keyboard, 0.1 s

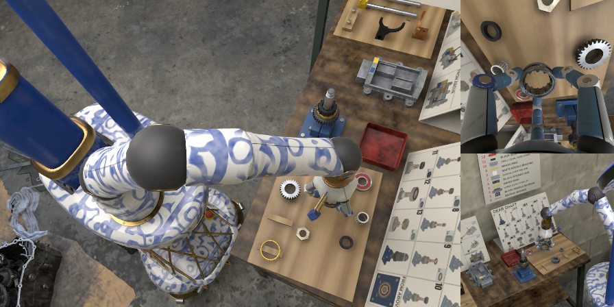R 142 841 244, 8 100 2, -41 2 91, 53, tips 0 -34 146, 30 18 146, -30 17 146. Base. Camera 919, -12 91 40, 99 13 0

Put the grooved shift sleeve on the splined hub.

> r17 w11 i1 l3 x15
